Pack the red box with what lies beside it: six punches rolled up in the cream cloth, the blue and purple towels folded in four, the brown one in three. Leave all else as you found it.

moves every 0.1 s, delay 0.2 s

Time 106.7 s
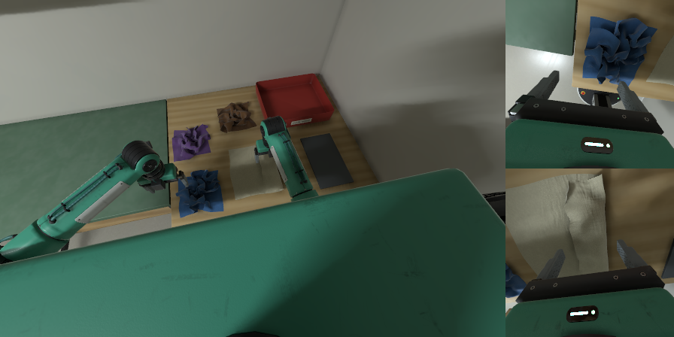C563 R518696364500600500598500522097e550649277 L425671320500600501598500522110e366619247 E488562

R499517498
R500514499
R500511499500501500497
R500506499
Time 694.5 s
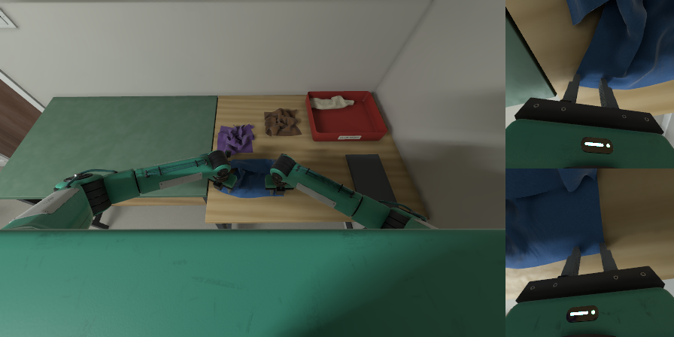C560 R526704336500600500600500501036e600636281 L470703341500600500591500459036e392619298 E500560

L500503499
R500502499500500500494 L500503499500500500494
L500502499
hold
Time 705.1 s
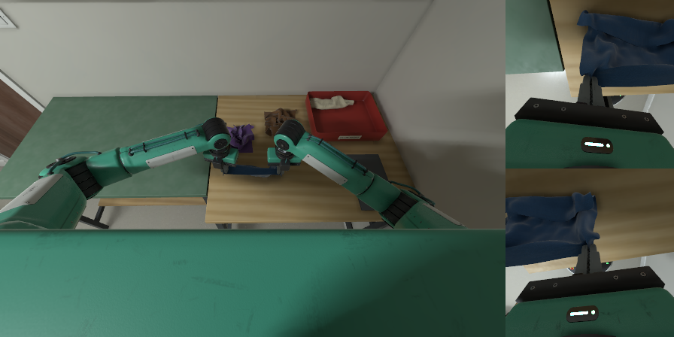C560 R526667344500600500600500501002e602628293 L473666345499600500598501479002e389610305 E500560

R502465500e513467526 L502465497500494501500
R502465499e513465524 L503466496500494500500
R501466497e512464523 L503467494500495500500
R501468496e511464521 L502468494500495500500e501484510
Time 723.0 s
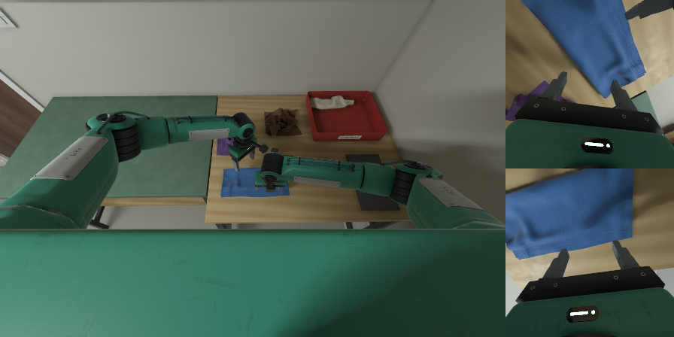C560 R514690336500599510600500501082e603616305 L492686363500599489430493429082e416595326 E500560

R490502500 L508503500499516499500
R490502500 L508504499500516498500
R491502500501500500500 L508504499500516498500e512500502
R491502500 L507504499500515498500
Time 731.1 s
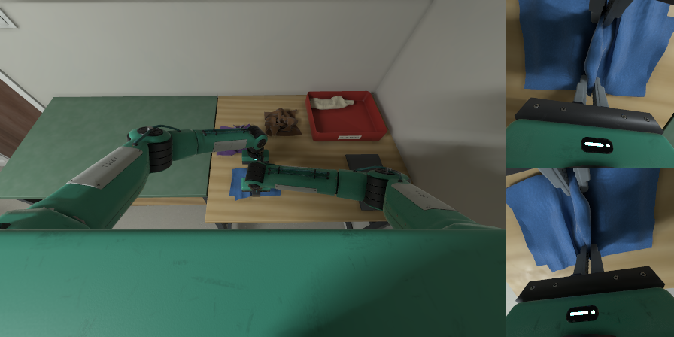C560 R502703338499599514600501501006e589623306 L503703363500599486400500499009e434604324 E500560

L500503498
hold
hold
L500502499
hold
hold
L500503498
hold
hold
L500502499
hold
hold
L500503498
hold
hold
L500502499
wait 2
L500503498
hold
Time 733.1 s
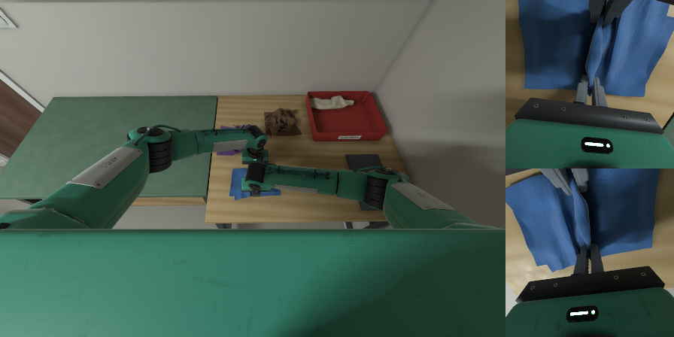C560 R502703338499599514600501501006e589623306 L503703363500599486400500499009e434604324 E500560

hold
L500502499
hold
hold
L500503498
hold
hold
L500502499
hold
hold
L500503498
hold
hold
L500502499
hold
hold
L500503498
hold
hold
L500502499
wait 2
L500503498
hold
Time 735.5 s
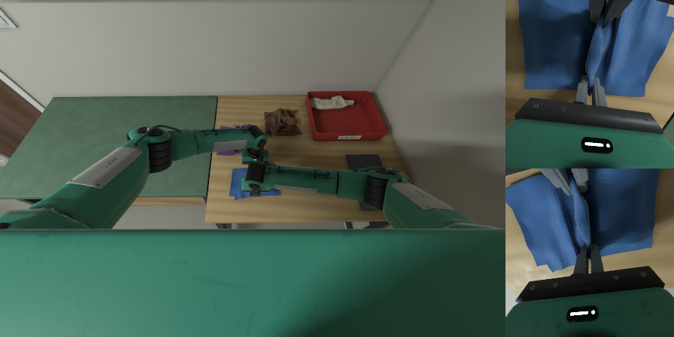C560 R502703338499599514600501501006e589623306 L503703363500599486400500499009e434605324 E500560

hold
L500502499
hold
hold
L500503498
hold
hold
L500502499
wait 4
R501502499
R501501499 L500501498
L500500498
R500500499 L500499499
R500498498 L500498499
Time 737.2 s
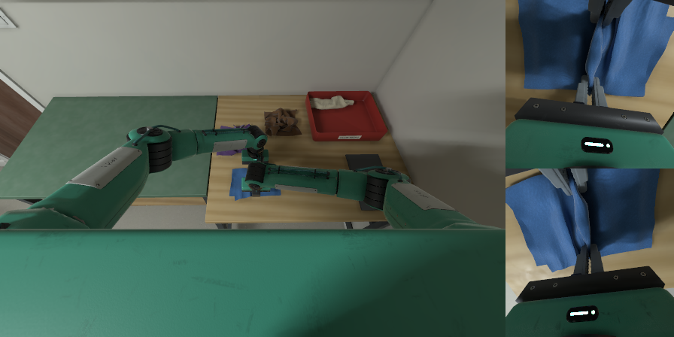C560 R502703337499599514600501501005e589623305 L503702363500599486400500499008e434604324 E500560

R500497498 L500497499
R500496499 L500496499
R500497499 L500496499
hold
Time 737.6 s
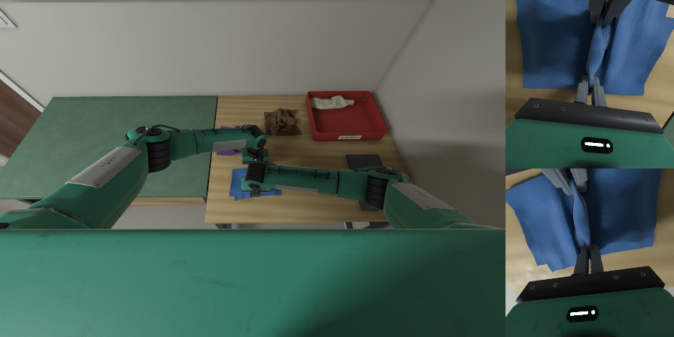C560 R502703337499599514600500501005e589623305 L503702362500599486400500499007e433604324 E500560

hold
hold
R500497499 L499497499
R500495499 L499495499
R500493499 L500493499
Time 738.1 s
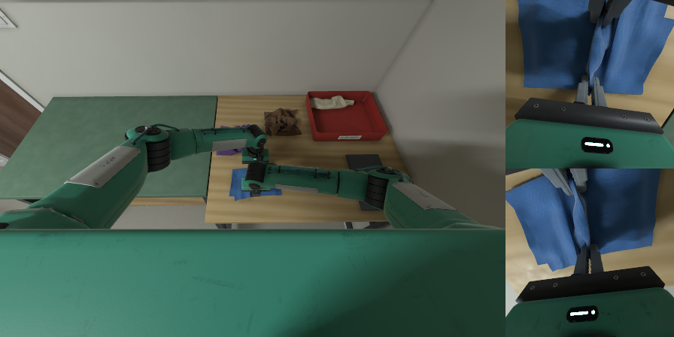C560 R502702337499599514600500501005e589623305 L503701362500599486400500499007e433604324 E500560

R500493499 L501493499
R500492499 L500492500
R500492499 L500492499
R499491499 L500491499
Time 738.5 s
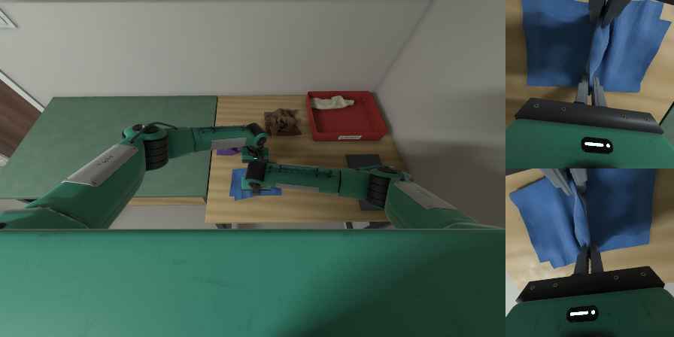C560 R503699337499599514600500501005e590622306 L503699362500599486400500499007e432603325 E500560

R499491499 L499490499
R500490500 L499489500
R500489499 L500489500
R500489499 L500489500
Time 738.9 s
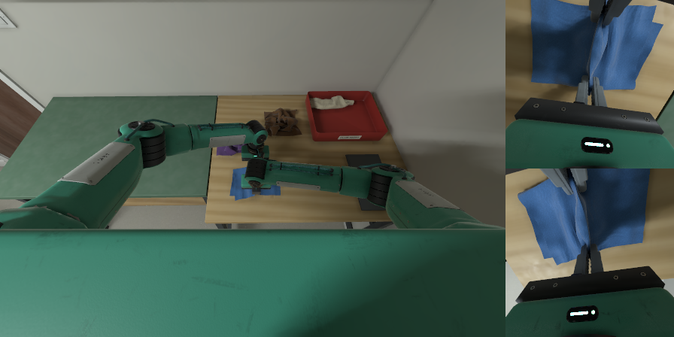C560 R502696337499599514600500501005e590622306 L503695362500599486400500499007e430601326 E500560

R500489499 L500489500
R499489500 L500488499
R499488500 L500488499
R500488500e500494506 L500488500
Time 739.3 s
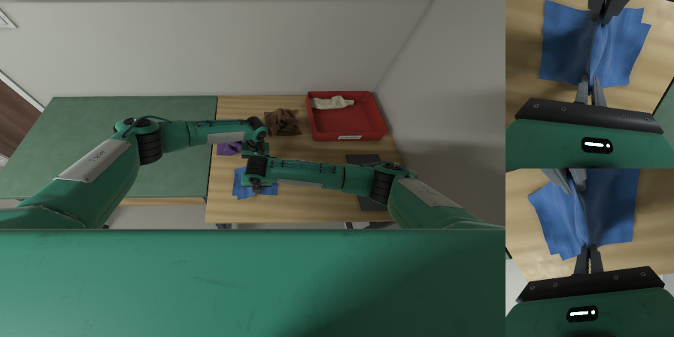C560 R503692337499599514600500501005e591620307 L503691363500599486400500499007e429599326 E500560

R501488500 L500488500
R502488500500496499500 L498487501500496500500
R504488500499491499500 L495487501500491500500e494493503
R506487501499486500500 L493487500500486500500
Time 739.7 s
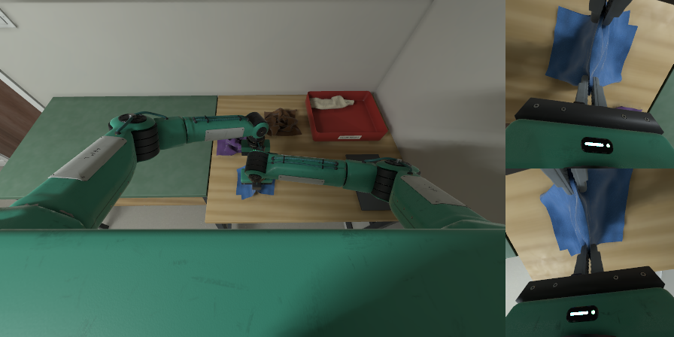C560 R503686338499599514600500502005e592618309 L503686363500599486400500498007e427597327 E500560

R507487502500483500500 L492488499500483500500
R508488502500481500500 L492487499500481500500
R508488502500481500500 L492487499500481500500
R508488503500481500500 L492487498500481500500
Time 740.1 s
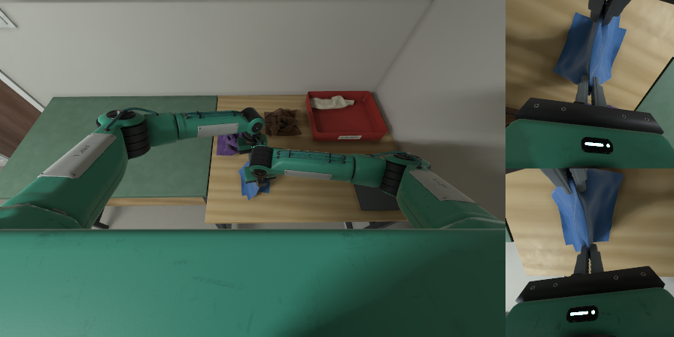C560 R505681339497599513597500523005e596614311 L500681363503599487403500477007e422594328 E500560

R508487504500481500500e511482508 L492488497500481500500
R508487505500481500500 L492488498500481500500
R508488506500481500500 L493488497500481500500e488495499
R507489506499481500500 L494488496500481501500
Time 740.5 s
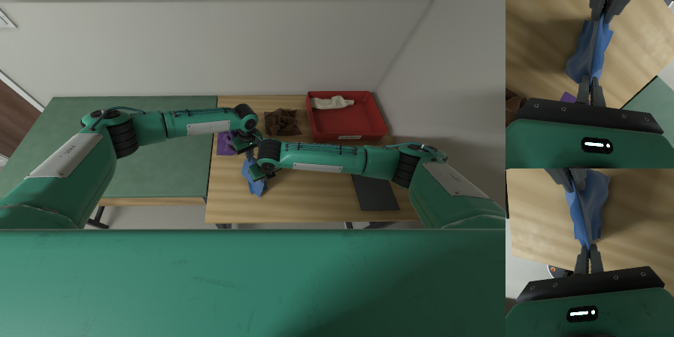C560 R508677340493599512589500546005e601607313 L497676363507599488412500453005e415593327 E500560

R506489506499481500500 L494489496500482501500
R506489507500482500500 L494489496500482500500
R506489507500482500500 L494489495500482500500
R505489507500483500500 L495490495500483500500
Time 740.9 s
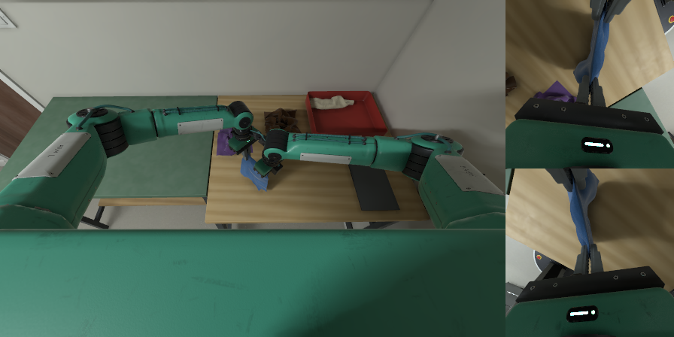C560 R512672344490599509570501572005e605601315 L494671362509599491430500428005e409591326 E500560

R505490507500483500500 L496490496500483500500
R504490507500484500500 L496490496499483500500
R504491507500484499500 L497491495500484500500
R503491508500485499500 L497491495500485500500
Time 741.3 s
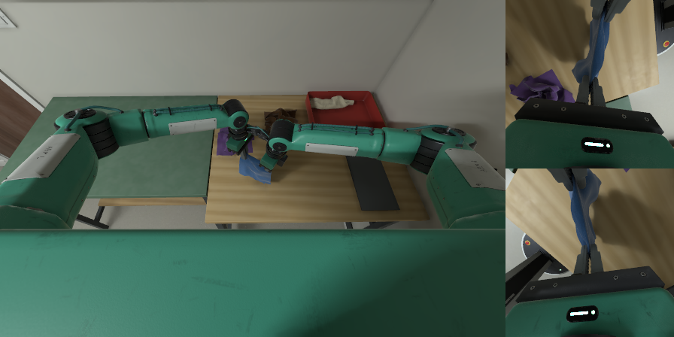C560 R514668347488599507552501586005e608596317 L493667360512599493448500414005e404591325 E500560

R503491507500485500500e500488506 L497492495500486500500e494496499
R502491506500486500500 L498492495500487500500
R502492506500487500500 L498492496500487500500
R502493506500488500500 L498493496500487500500
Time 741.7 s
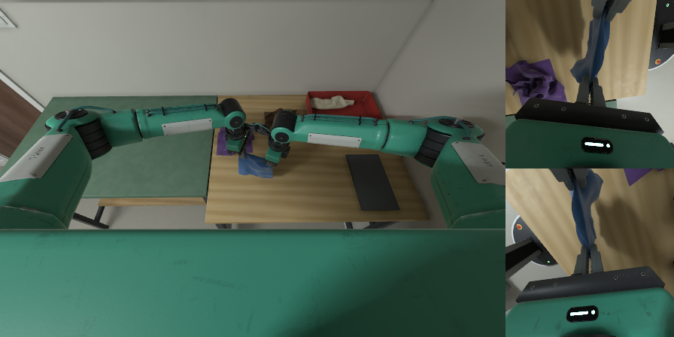C560 R515664351487599503528501596005e609591319 L491664358513599496471500404005e401590324 E500560

R502494506500489500500 L499494496500489501500
R501494505500490500500 L499494496500490501500
R501494505500491500500 L500494497500491500500
R501494504500492500500 L500495497500491500500
